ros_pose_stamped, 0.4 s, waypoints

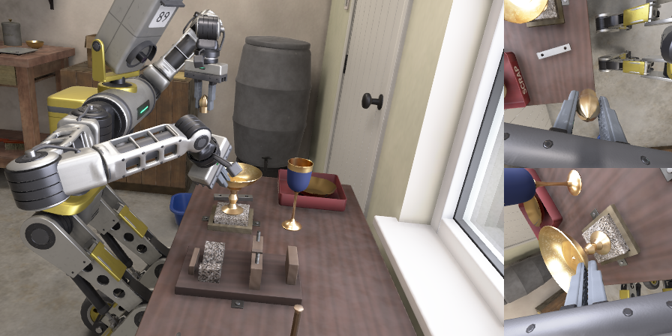R 363 -207 141, 29 62 -73, -30 -66 -69, 3. L 275 37 262, 0 1 -100, -94 33 1, 28. Base. Camera 430 -1142 550, 0 93 -37, 100 4 9
right_pose: {position: {x: 0.3635, y: -0.2073, z: 0.1408}, orientation: {x: -0.908, y: 0.200, z: -0.082, w: 0.360}}
right_gripper: {position: 0.0034}
left_pose: {position: {x: 0.2752, y: 0.0375, z: 0.2623}, orientation: {x: -0.579, y: 0.815, z: 0.006, w: 0.003}}
left_gripper: {position: 0.0278}
base: {forward: 0.0000, left: 0.0000, turn_left: 0.000}

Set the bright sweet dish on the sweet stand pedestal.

right_pose: {position: {x: 0.3636, y: -0.2074, z: 0.1321}, orientation: {x: -0.906, y: 0.200, z: -0.083, w: 0.363}}
right_gripper: {position: 0.0005}
left_pose: {position: {x: 0.2751, y: 0.0374, z: 0.2629}, orientation: {x: -0.579, y: 0.815, z: 0.006, w: 0.003}}
left_gripper: {position: 0.0001}
base: {forward: -0.0002, left: 0.0000, turn_left: 0.000}
